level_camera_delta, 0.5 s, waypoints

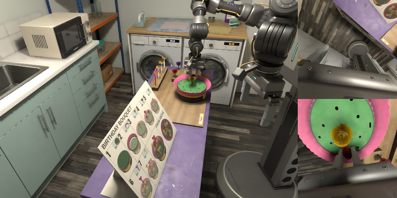R 243 631 1140, 3 99 10, -96 0 28, 23. L 293 391 501, 0 100 0, -11 0 99, 110. Camera 739, -2 57 82, 100 4 0

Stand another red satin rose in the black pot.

R500500500500500501521 L500500500
